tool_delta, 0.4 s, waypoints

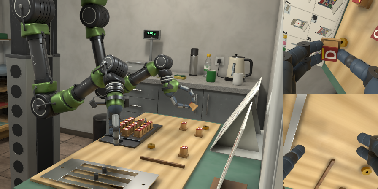R -74 345 995, 4 100 4, -13 -3 99, 81, tips 0 -50 145, 12 48 147, -12 49 146. L 243 311 1410, 77 55 -32, -59 81 -2, 19, tips 0 17 145, 12 -20 146, -12 -19 146. Base. Camera 442, 1 19 98, 100 -5 0

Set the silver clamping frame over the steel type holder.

R546363505506498557501t500500500i500500500m500500500 L542541452497515609485t500488496i500508497m500509497 B500500500
